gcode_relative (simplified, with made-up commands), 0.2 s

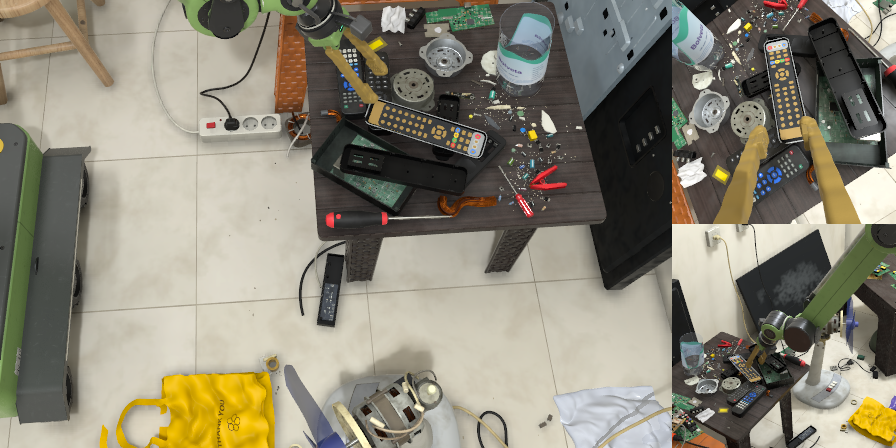R 133 -857 546, -9 -50 -86, -91 39 -12, 38. Camera -570 -733 1544, 41 -4 -91, -7 -100 1

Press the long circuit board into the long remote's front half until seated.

G91 G1 X0.0 Y0.4 Z-0.4 A0.2 B0.2 C0.0 S77.9
